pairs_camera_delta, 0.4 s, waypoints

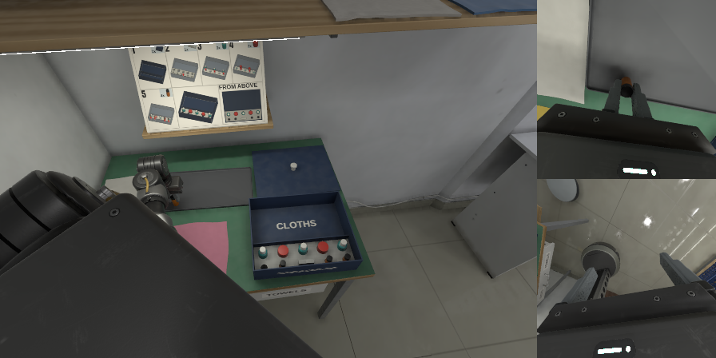R 621 324 277, 0 64 77, 79 47 -39, 110. L -363 74 962, -2 53 85, 100 -7 6, 19. Base. Head 38 50. Camera 830, 0 -64 -77

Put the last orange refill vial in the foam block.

R: position x=+0 y=+0 z=+0 | L: position x=+4 y=-16 z=-25 rotation rx=+0.0 ry=-0.2 rz=+0.1 grip=-6 | base forward=+0 left=+0 turn_left=+0.0
